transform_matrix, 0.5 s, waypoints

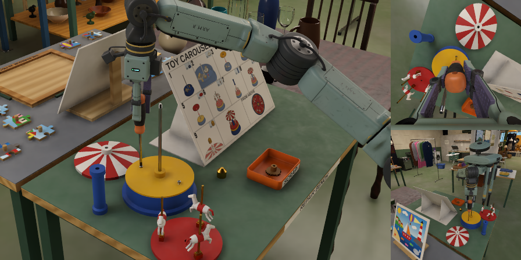R 784 299 221, 2 3 -100, 56 -83 -1, 31. Base. Camera -20 1034 835, 55 -65 -52, -74 -67 4
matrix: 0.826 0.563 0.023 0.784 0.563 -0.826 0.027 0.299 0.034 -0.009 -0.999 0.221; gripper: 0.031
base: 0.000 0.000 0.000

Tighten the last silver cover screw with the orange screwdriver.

matrix: 0.820 0.572 0.022 0.784 0.572 -0.820 0.029 0.299 0.035 -0.011 -0.999 0.237; gripper: 0.023
